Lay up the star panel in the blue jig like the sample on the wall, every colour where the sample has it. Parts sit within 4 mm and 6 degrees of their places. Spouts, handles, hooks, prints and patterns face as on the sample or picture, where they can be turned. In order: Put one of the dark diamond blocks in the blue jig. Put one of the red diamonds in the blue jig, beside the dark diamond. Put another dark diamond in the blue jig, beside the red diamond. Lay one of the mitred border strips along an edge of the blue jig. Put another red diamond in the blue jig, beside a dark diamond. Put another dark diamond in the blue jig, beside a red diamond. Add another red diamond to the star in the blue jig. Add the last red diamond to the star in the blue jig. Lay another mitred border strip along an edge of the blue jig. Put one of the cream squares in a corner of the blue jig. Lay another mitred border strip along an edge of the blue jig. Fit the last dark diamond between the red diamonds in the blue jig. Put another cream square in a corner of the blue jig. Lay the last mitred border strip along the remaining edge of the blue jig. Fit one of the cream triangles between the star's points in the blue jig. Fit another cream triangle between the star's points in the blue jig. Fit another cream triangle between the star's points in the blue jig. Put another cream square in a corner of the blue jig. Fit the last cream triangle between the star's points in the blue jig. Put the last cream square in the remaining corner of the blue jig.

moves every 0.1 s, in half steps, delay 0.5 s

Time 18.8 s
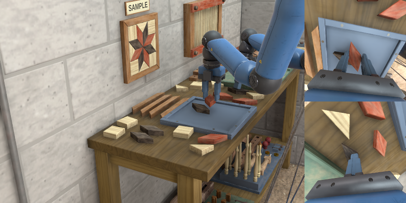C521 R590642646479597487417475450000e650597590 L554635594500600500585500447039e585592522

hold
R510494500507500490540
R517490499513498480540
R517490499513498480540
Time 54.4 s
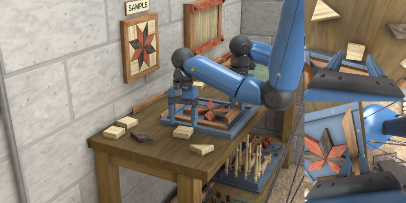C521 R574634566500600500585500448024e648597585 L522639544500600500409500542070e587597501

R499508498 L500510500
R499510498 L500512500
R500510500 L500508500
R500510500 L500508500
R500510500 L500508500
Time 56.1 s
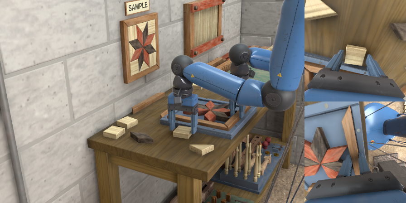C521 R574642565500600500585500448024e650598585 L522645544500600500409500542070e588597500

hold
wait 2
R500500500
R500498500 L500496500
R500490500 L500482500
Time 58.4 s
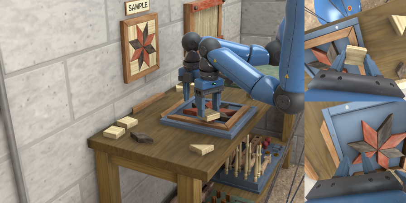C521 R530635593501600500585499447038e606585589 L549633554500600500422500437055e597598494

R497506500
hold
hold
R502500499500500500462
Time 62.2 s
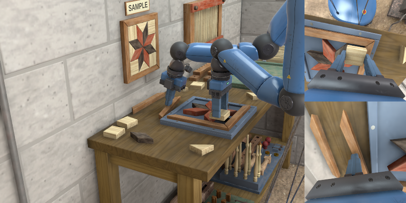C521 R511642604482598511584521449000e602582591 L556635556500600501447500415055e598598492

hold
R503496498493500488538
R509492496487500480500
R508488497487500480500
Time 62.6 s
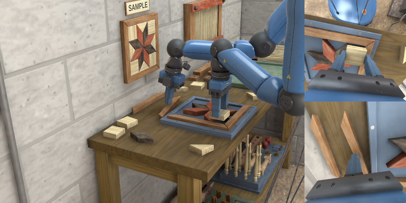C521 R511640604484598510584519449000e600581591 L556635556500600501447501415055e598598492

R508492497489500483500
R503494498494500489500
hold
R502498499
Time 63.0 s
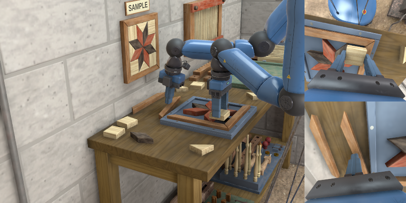C521 R511640603490599506585512448000e596578592 L556635556500600501447500415055e598598492

hold
hold
hold
R499500498500496500500 L503504500
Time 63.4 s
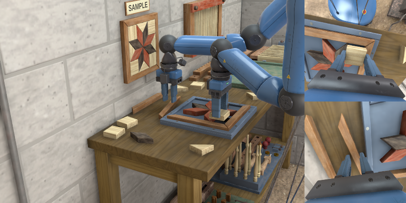C521 R513638603501600500585500448038e592574594 L556635556500600501447500415055e598598492

R499500498500488500500 L504508499
R499500498500480500500 L503510498
R499504498500476500500 L502510499
R499510498498480501500 L500512500
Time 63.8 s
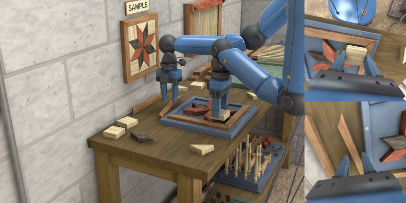C521 R513638603500600500585500448038e592574593 L556635556500600501447501415055e598598492

R500516500498488501500 L498512501
R500522500 L500512500
R500522500 L500510500
R500518500 L500506500
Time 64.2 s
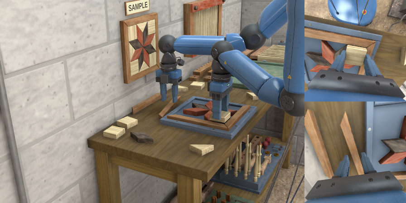C521 R513639603501600500592500460038e591573593 L557637556500600501447500415055e599598491

R500512500
R500506500
hold
hold
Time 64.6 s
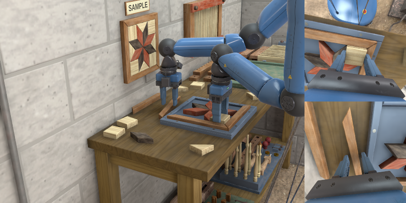C521 R512643602500600499594500465038e591573594 L557640556500600501447500415055e599598490

hold
R500500500500500500482 L500498500500500500510
L500498500500500500508
hold
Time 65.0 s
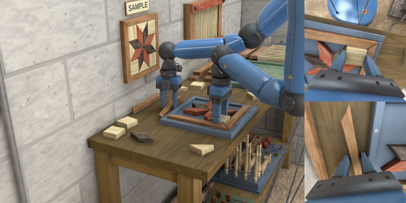C521 R512645603500600499594500465038e591573594 L557640556500600501447500415055e599598490

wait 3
R500490500 L500496500
R500474500 L500490500
R506458501500496500500 L490482497
R513446500500490500500 L477476493500498500500
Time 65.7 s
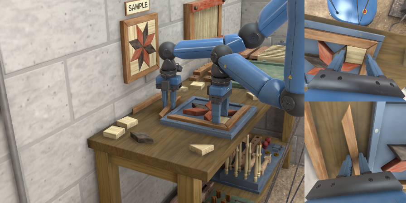C521 R512645603500600499594500465024e590572594 L557640556500600501447501415063e599598490

R530450500500478500500 L453480485500494500500
R556470500502460499500 L423488476497490500500
R574488501502446499500 L401494470497486500500
R584498501500438500500 L392496467500486500500
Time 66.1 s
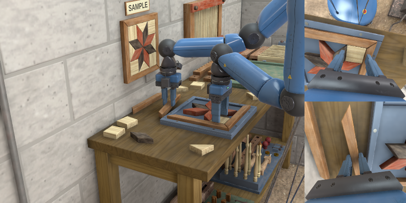C521 R513640603500600499594500466024e592574594 L556638556500600501447501415063e599598491

R590502502499434498500 L390500465501486502500
R591502501499432498500 L389500467500486503500
R588500500500432500500 L389498467498486501500
R588500500502432499500 L389498467498486501500
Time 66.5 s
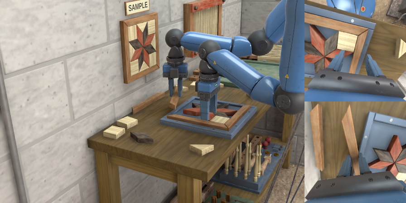C521 R523632603500600500600500493024e603582593 L540635551501600500454500411063e594598497

R587502502500436497500 L392502467498486501500
R583504500499440498500 L397506468498488501500
R570506499500448500500 L412510474500490503500
R550506500500460500500 L435514481501492502500
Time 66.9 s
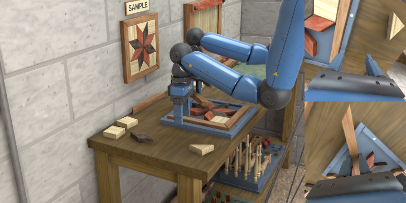C521 R546632603499600500587501549024e621592591 L512634543501600500465501406063e581596503

R530506500500476500500 L461514489
R513506500502490499500 L482512496498498501500
R504502502
L500502500
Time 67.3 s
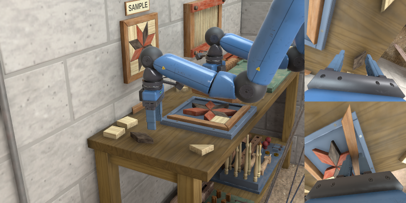C521 R561633603499600500562500579024e637596589 L493636537501600500472500404063e566591507

hold
hold
hold
hold
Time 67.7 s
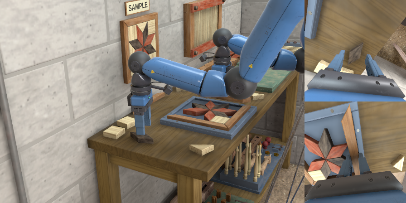C521 R565634603500600501552500585024e641597588 L488638536501600500474500403063e562590507

R500502500 L500502500500500500490
R500506500 L500508500
R502510499 L500510500
R502510499 L500510500
R500510500 L500510500
R500510500 L500508500
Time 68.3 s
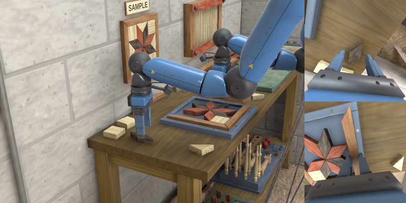C521 R565634603500600501553500585024e641597588 L488639536500600500474500403063e562590507

R500510500 L500508500
R500510500 L502508499
R502510499 L502508499
R502510499 L500510500
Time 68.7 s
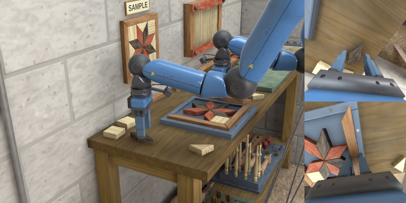C521 R565637603500600501553500585024e641597588 L488641536500600500474500403053e562590507

R499510498 L500510500
R499510498 L501508502
R500508500 L501506502
L500504500
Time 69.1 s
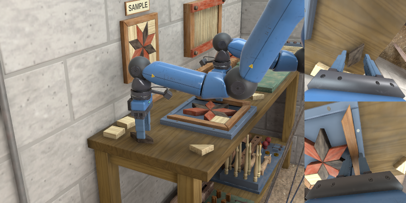C521 R565639603500600500553500585024e642597588 L488643536500600500474500403053e562590507

hold
hold
hold
hold
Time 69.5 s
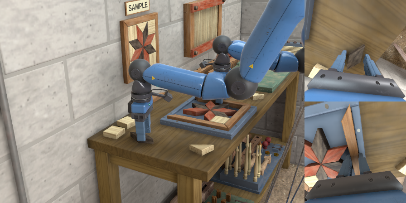C521 R565642603500600501553499585024e642597588 L488645536500600500474500403053e562590507

R500500500498498501528 L500498500500500500481
hold
R500498500500500500500
hold
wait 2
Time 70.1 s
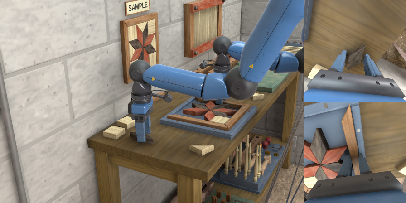C521 R565642603500600500553500585024e642597588 L488645536500600500474500403053e562590507

R500494500 L502490499
R501484502 L502474499
R500474510500506500500 L505460504500496500500
R495468524500514500500 L512448509500492500500
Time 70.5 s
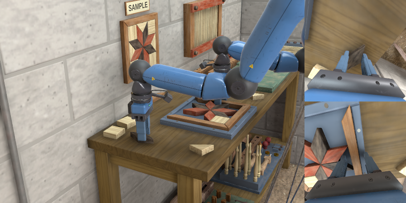C521 R565642603500600500552500585052e642597588 L488645536500600500474500403039e562590507

R488472547500528500500 L530452523500480500500
R481482577500546500500 L556470540500462500500
R477492598500560500500 L574488554500450500500
R476498607500566500500 L585496561500442500500
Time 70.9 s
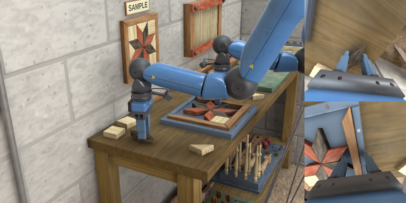C521 R565640603500600500553500585052e642597588 L488641536500600500475500403039e563590507

R474498608502566499500 L588500566502438499500
R473498609502568499500 L590500565502438499500
R473500609500568500500 L590500565502438499500
R473500609500566500500 L590500565500438500500
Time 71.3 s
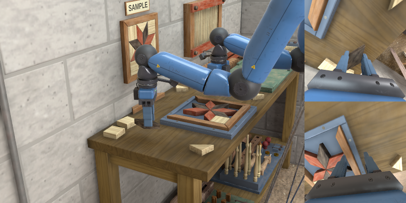C521 R562635616500600500574500567052e634595593 L497633542500600500496500400039e569592508

R473502606503564500500 L587502564500440500500
R475504602503562500500 L582502561502442499500
R480508586503552500500 L569504551502452499500
R485514562501538502500 L551506537502464499500
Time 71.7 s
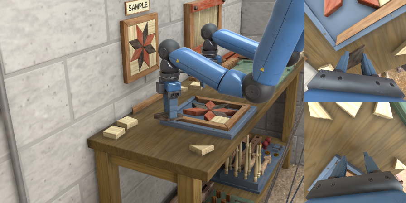C521 R556634641500600499598500522052e623591604 L517633556499600500541500409039e579595509

R490514536500524500500 L530508523502478499500
R494510515 L513506510500490500500
R498506504503502500500 L505502504
hold
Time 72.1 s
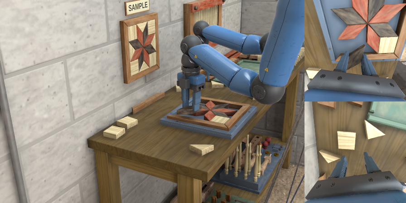C521 R550635664500600499597500474052e613582617 L535633570499600500577500436039e584595510

R500500497
hold
hold
R500500500
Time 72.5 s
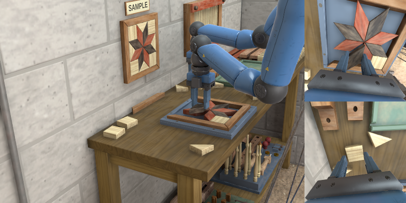C521 R548638671500600499592499460052e610579621 L541635574499600500585500447039e585595511

R500500500500500500518 L499500498
R500504500 L500502497
R500508500 L500506497
R500510500 L500508500
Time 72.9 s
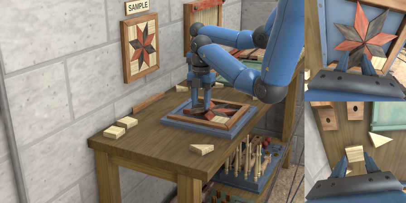C521 R548638671500600500592500460052e611580620 L541635574499600500585500447039e585595511

R500510500 L500508500
R500512500 L500508500
R502512499 L500508500
R500510500 L500508500
R500510500 L502508499
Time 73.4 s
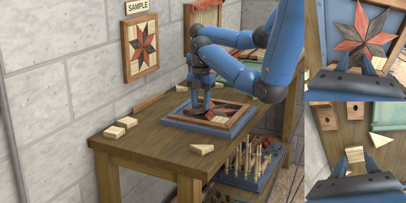C521 R548640671500600500591500460067e611580620 L541636574500600500585500447039e586595510

R500510500 L502508499
R500510497 L500508500
R499506498 L500506500
R500502500 L500502500
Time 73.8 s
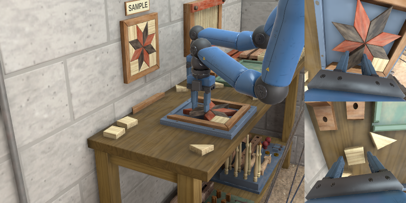C521 R548643671500600500591500460070e610580620 L541638574499600500585500447039e586596510

hold
hold
R500500500500500500482 L500498500500500500510
L500500500500500500508
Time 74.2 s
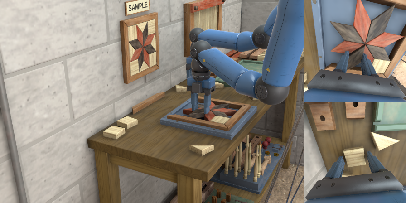C521 R548645671500600500591500460070e610579620 L541640574499600500585500447039e586596509

L500500500
hold
hold
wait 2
R502488499 L500494500
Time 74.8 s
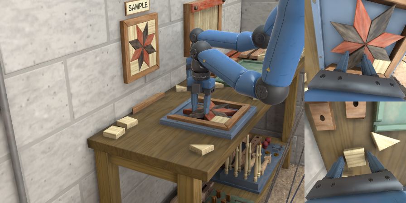C521 R548645671500600500591500460056e610579621 L541640574500600500585500447039e586596510

R502472499 L500488500
R502458493 L494480505501500502500
R507446482 L485476514502500503500
R513454455500502500500 L471480527506500508500
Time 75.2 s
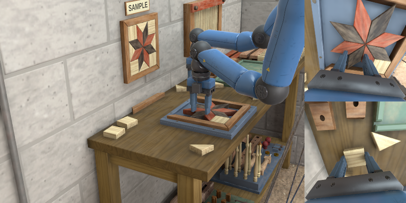C521 R548645671500600500591500460056e610579621 L541640574499600500585500447047e586596510

R522472423499504498500 L453488544508500514500
R532488397499506498500 L440494553512500519500
R537496384 L437498559513502520500
R538500378497504500500 L437498559513502520500
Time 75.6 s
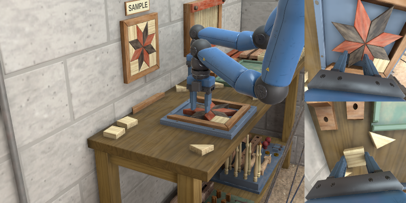C521 R549638670500600500591500460056e612581619 L540637575499600501585501447047e585595511

R538502378497506500500 L435496560513502520500
R538502378499506498500 L435498560513502520500
R538502378500506500500 L435498560513500520500
R538500378500506500500 L435498560513500520500
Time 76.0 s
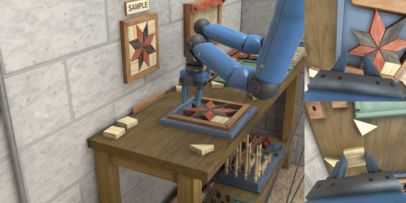C521 R555632648500600501590500457056e622590606 L527635587486599509584516448047e580593518

R536500376497506500500 L435496560513502520500
R537502381497506500500 L437498559513502520500
R535504388 L441504555513502517500
R528506405499504498500 L451508545511502514500
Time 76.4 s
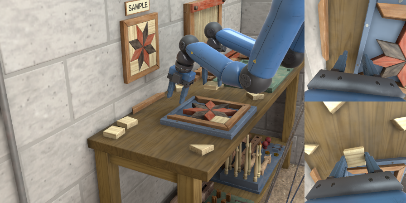C521 R562632625500600501588500453056e635596593 L515634598474595517580531449047e575589525

R519508433 L466512534509500511500
R511508459497502500500 L480514520506500508500
R505506481 L492512509
L498506504
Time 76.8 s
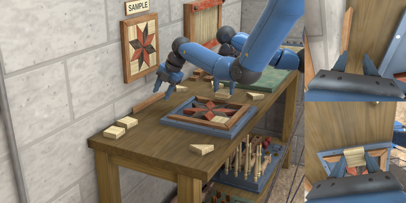C521 R570632599500600501586501449056e647597587 L501634612460588525574547452047e569584532

R500502500 L500502500
hold
hold
L502500499500500500472
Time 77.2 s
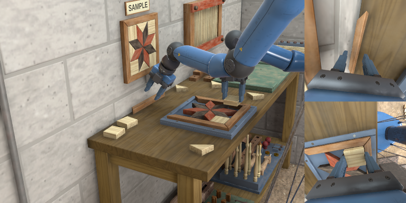C521 R574634586500600500585500448056e651598586 L494637618455584530570554454047e567582535

hold
hold
hold
hold
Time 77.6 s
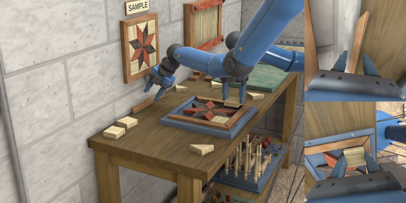C521 R574634586500600499585500448056e651598586 L494637618455584530570555454047e567582536

hold
hold
L494508505
L481522512
L480524513
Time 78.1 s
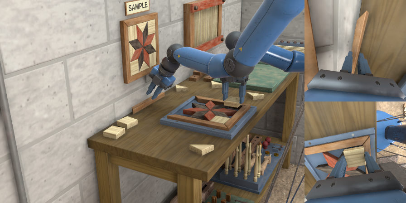C521 R574634586500600499585500448056e651598586 L494637618455584530570555454019e567582535

L484518509
L491514504
L497514502
L500516500
L500510500
